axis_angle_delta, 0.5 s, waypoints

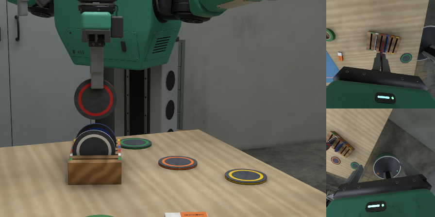R 577 27 282, 0 0 -100, 0 -100 0, 110. L 646 311 167, 0 0 -100, -85 -53 0, 4. Camera 1437 835 322, -87 -44 -21, -45 89 2

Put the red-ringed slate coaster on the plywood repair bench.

right position: 0.0 0.0 0.0; rotation: -0.56 -0.83 -0.01 0.1
left position: -17.1 7.9 -3.3; rotation: -0.57 0.73 0.37 34.2; gripper: 0.0
